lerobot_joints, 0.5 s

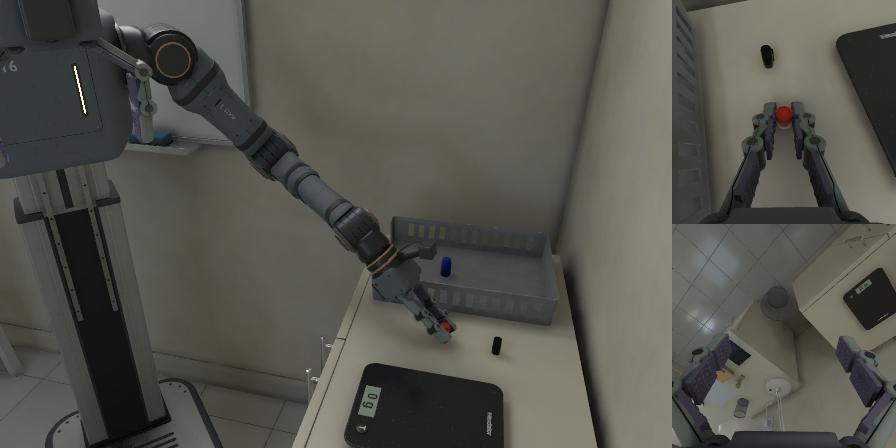R joints 113 -21 4 9 -115 23, 599 9 472, 0 0 -100, 0 100 0, 106. L joints -3 40 91 8 -49 -135, 555 513 34, 63 39 -67, 52 -85 0, 16. Torso joints 732. Camera 1106 -16 637, -77 44 -47, 50 87 -1
{"right_j1.pos": 113.2, "right_j2.pos": -21.1, "right_j3.pos": 3.6, "right_j4.pos": 9.0, "right_j5.pos": -115.1, "right_j6.pos": 23.3, "right_grip.pos": 100, "left_j1.pos": -3.3, "left_j2.pos": 40.1, "left_j3.pos": 91.1, "left_j4.pos": 8.3, "left_j5.pos": -48.7, "left_j6.pos": -134.9, "left_grip.pos": 15, "t1.pos": 732.4}

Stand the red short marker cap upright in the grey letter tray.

{"right_j1.pos": 113.3, "right_j2.pos": -21.1, "right_j3.pos": 3.4, "right_j4.pos": 9.0, "right_j5.pos": -115.0, "right_j6.pos": 23.3, "right_grip.pos": 100, "left_j1.pos": -3.8, "left_j2.pos": 43.5, "left_j3.pos": 94.7, "left_j4.pos": 10.9, "left_j5.pos": -51.8, "left_j6.pos": -133.6, "left_grip.pos": 1, "t1.pos": 732.4}
